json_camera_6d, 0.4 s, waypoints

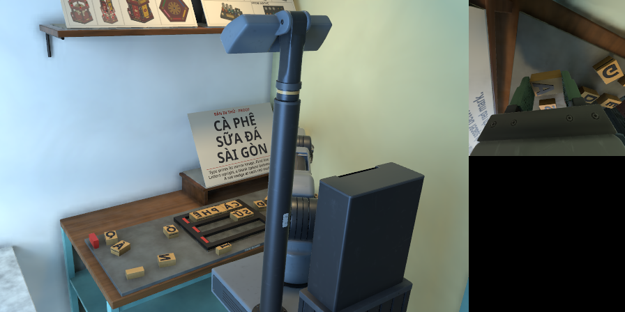R 223 91 1802, -3 93 36, 91 17 -37, 49. Base. Camera 790, 4 -94 -35
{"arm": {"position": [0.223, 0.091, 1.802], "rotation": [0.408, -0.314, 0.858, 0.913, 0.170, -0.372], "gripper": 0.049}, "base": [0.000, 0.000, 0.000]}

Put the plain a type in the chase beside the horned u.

{"arm": {"position": [0.166, 0.104, 1.737], "rotation": [-0.181, -0.366, 0.913, 0.983, -0.028, 0.184], "gripper": 0.040}, "base": [0.000, 0.000, 0.000]}
